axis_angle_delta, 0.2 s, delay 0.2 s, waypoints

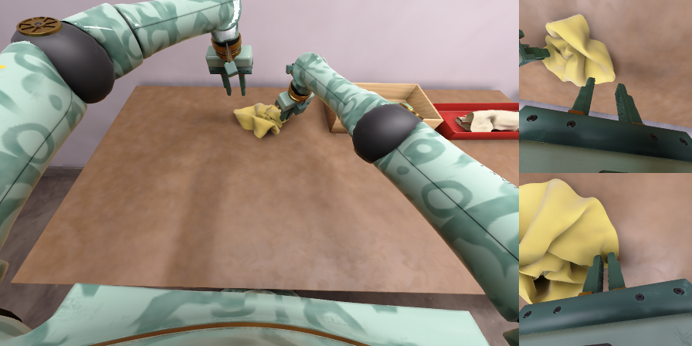R 714 -55 16, 25 21 -94, 56 -82 -3, 9. L 681 106 137, 16 -3 -99, 1 100 -3, 33. Base. Camera 169 4 479, 54 3 -84, 6 -100 0

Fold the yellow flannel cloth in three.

right position: -0.2 0.4 -0.4; rotation: -0.31 0.41 -0.86 0.2; gripper: 0.3
left position: 0.0 0.1 0.0; rotation: -0.33 0.94 0.13 0.3; gripper: 3.4
base: 0.0 0.1 0.0
